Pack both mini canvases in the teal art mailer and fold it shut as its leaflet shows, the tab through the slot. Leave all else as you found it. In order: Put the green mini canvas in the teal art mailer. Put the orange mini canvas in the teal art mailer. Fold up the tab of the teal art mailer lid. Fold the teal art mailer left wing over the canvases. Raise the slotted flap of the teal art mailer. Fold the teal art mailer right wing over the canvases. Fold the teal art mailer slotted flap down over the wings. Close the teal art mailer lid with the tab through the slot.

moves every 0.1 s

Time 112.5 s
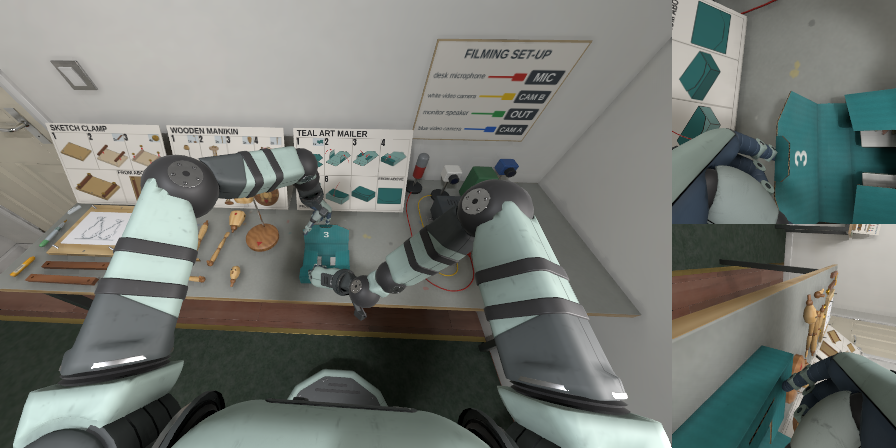C551 R488653330497570571400498499054t512492602i513581606m505536563r492534556e555562305 L482636357469590469438456435061t513510603i513411604m505463562r492466556e443555309

R501505496i503495501 L497487470498515499500
R501505494 L497492471497515498500
R501505494i503496501 L497497472495514497500
L497501472494514497500e485499497
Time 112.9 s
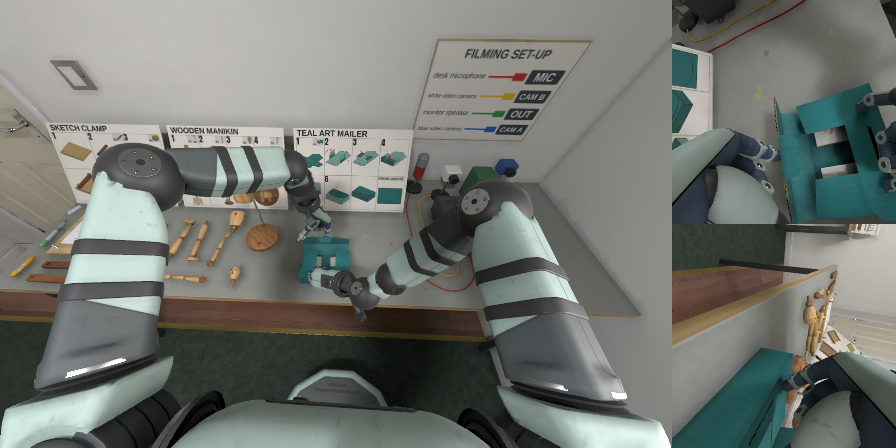C551 R488653328498570571400498499054t512492602i513581606m505536563r492534556e555562305 L481633345466590472424456452060t513510603i513411604m505463562r492466556e435548307

Ri503497501 L498506474494514497500
L498510476493513497500i500501500
Ri503498500 L499512481492513497500
L499513487492513497500
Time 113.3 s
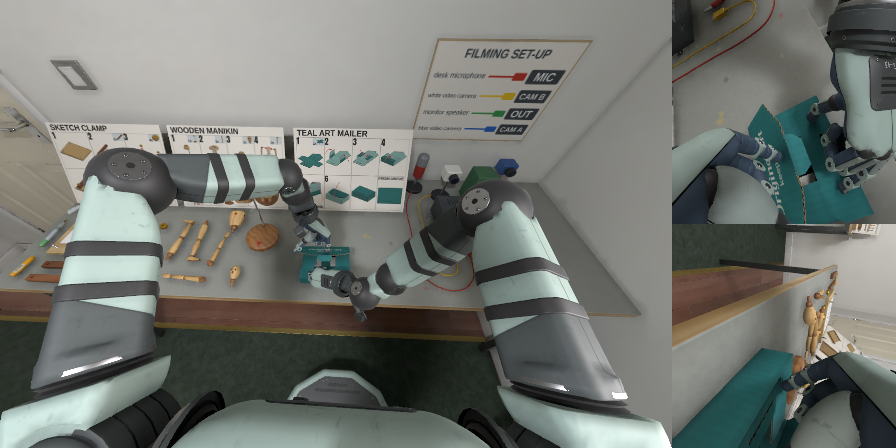C551 R488653329498570571400498499054t512492602i513581606m505536563r492534556e555562306 L480637336464588470414456473060t513510603i513413604m505463562r492466556e431550307

Ri503499500 L499513493492512498500
Ri503498501 L500512496492512499500i500499500
L501511498492511499500
L502510498493509499500
